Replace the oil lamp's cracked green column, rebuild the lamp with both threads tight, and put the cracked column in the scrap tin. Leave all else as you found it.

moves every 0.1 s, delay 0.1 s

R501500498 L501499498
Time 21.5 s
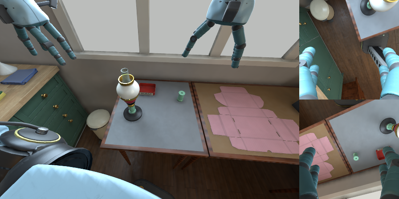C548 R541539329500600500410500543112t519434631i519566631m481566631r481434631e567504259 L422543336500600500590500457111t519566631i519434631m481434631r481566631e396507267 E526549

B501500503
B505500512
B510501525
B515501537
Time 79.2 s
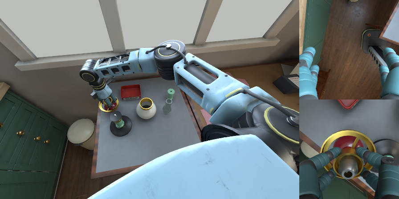C555 R442631336500600500583500445023t519479630i519518631m481520630r481477630e516556326 L370541233500600500588500548111t519566631i519434631m481434631r481566631e410506171 E472556

hold
hold
R502502500
R502505500
R502508500m500479492r500518494
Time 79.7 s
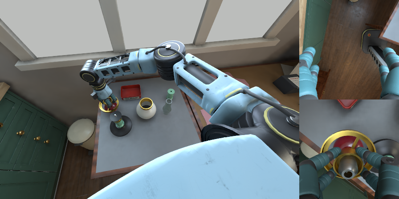C555 R442632336500600500583500444023t519479630i519518631m481520630r481477630e516556326 L370541233500600500588500548111t519566631i519434631m481434631r481566631e410506171 E472556

R501509499t500510497i500484494m500484494r500514496
R501507499t500503499i500494498m500495498r500505499
Rt500499500i500501500m500501500r500499500
Rt500497500i500503500m500503500r500497500
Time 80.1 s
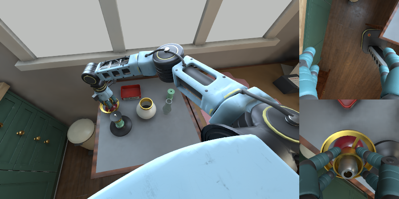C555 R442635336500600500583500444025t519478630i519519631m481521630r481476631e515558325 L370541233500600500588500548111t519566631i519434631m481434631r481566631e410506171 E472556

Rt500495500i500505500m500505500r500495500
Rt499490500i500513500m500511500r500491500
Rt499489501i500514500r500491501
Rt499494501i500509500m500507501r500496501
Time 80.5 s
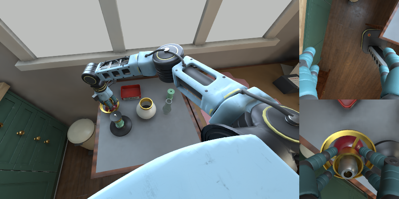C555 R442635336500600500583500444040t519471630i519527631m481528630r481470631e515559325 L370541233500600500588500548111t519566631i519434631m481434631r481566631e410506171 E472556

Rt500499501i500503500
R502494499500499500500r500502500
R502485500500497500500i500499500
R501474500500494500500
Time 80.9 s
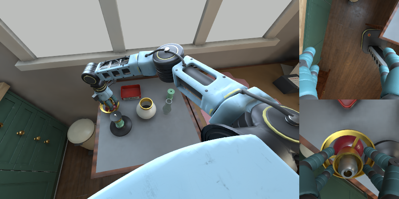C555 R442634336500600500583500445049t519468631i519533631m481533631r481467631e515558325 L370541233500600500588500548111t519566631i519434631m481434631r481566631e410506171 E472556

R501463500500490500500e504479503
R504458495500487500500t500496500i500504500m500503500r500496500
R508458489500485500500
R516464477500484500500m500503500
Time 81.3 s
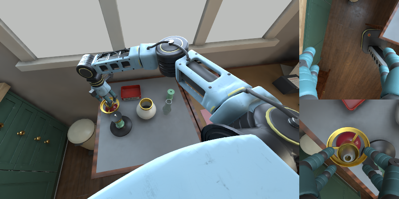C555 R442624336500600500589500455051t519466631i519534631m481533631r481467631e517554327 L370542233500600500588500548111t519566631i519434631m481434631r481566631e410506171 E472556

R524471465500484500500
R531479454500484500500e527482510
R535487449499484500500
R533493451499486499500
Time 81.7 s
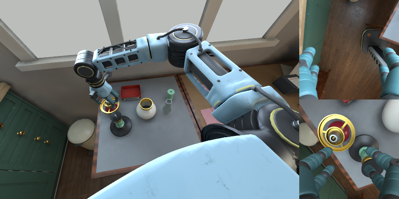C555 R449614325499600501596501471056t519464631i519536631m481535631r481464631e524546330 L370541233500600500588500548111t519566631i519434631m481434631r481566631e410505171 E472556

R528496460499489499500
R519499472
R511500484
hold
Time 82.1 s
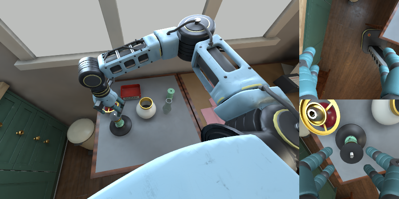C555 R457612313500600501598500483056t519464631i519536631m481536631r481464631e530543332 L370540233500600500588500548111t519566631i519434631m481434631r481566631e410505171 E472556

R503500497
hold
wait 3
R501512500
R501525499
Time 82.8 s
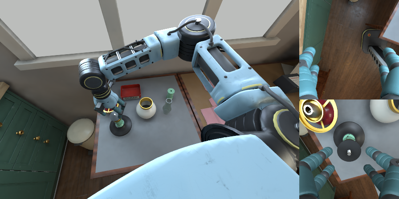C555 R458612312500600500599500483056t519464631i519536631m481536631r481464631e530543332 L370540233500600500588500548111t519566631i519434631m481434631r481566631e410505171 E472556

R502537499500499500500e496515500
R502543499
R502545500
R502544500t500506500i500494500m500494500r500506500
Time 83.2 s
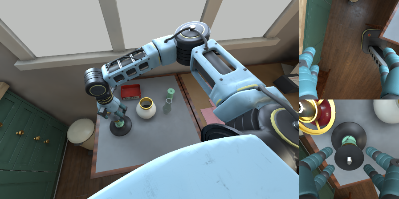C555 R458622311501600500599499483056t519464631i519536631m481536631r481464631e529547332 L370540233500600500588500548111t519566631i519434631m481434631r481566631e410505171 E472556

R502537500t500512500i500488500m500488500r500512500
R501527499t500512500i500488500m500488500r500512500
R501516499t500512500i500488500m500488500r500512500
Rt500503499i500496499m500495499r500505499
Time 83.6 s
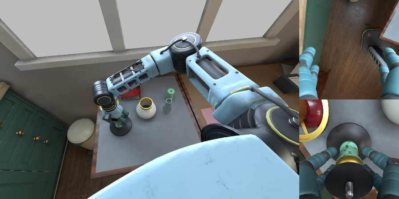C555 R458635312501600500599499484038t519474631i519528631m481527631r481473631e527554331 L370540233500600500588500548111t519566631i519434631m481434631r481566631e410505171 E472556

Rt500508498i500488497m500488497r500512497
Rt500505500i500491500m500494500r500510500
R502499500500499501500t500508500m500493500r500507500
Rt500503499i500496499m500495498r500505498
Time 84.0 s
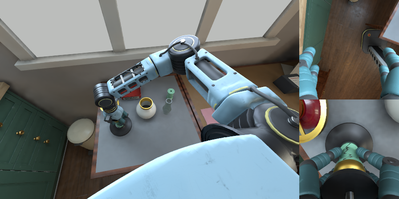C555 R458637311500600500599500484020t519482630i519518630m481517630r481483630e527555331 L370540233500600500588500548111t519566631i519434631m481434631r481566631e410505171 E472556

Rt500507496i500488494m500487494r500513494
Rt500510495i500482491m500481491r500519490
Rm500483492
Rr500518492
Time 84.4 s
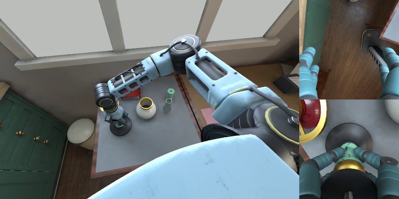C555 R458637312500600500599500485013t519486629i519515629m481514629r481485630e527555332 L370540233500600500588500548111t519566631i519434631m481434631r481566631e410505171 E472556

R501499499
hold
R501496499500501500500
R501489499500502500500m500485494
R501478500500504500500
R501465500500508500500e503481502
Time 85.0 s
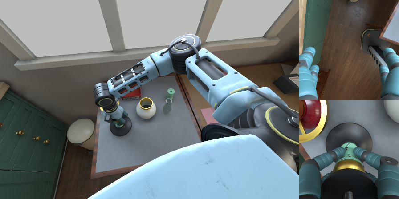C555 R458636311500600500599500483012t519486629i519515629m481513629r481485630e528555331 L370540233500600500588500548111t519566631i519434631m481434631r481566631e410505171 E472556

R501451500500510500500e505475502
R501439499500512500500e505469501
R501434499500512500500e508469501
R502435499500513500500e505470499
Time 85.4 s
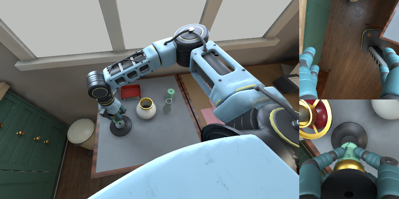C555 R458620311500600500596500472012t519486629i519515629m481513629r481485630e529548332 L370541233500600500588500548111t519566631i519434631m481434631r481566631e410505171 E472556

R504445503500513500500
R509460510500513499500
R517477522500512499500
R526492536500512500500
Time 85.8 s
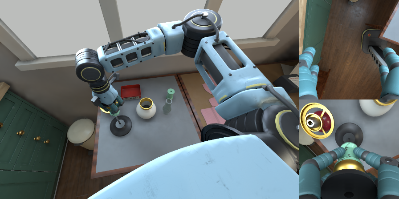C555 R459604313500600500591500459012t519486629i519515629m481513629r481485630e533540333 L370541233500600500588500548111t519566631i519434631m481434631r481566631e410506171 E472556

R534503547500512500500
R538512553500513500500e540506505
R540518554500513500500e539508503
R539521554500513500500e536508501
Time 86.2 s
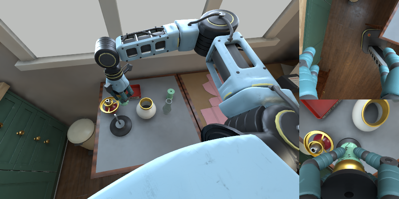C555 R469605328500600500585500447012t519486629i519515629m481513629r481485630e544540334 L370541233500600500588500548111t519566631i519434631m481434631r481566631e410506171 E472556

R539524554500512500500
R538527553501512500500
R538529552501512500500
R537532551501513499500
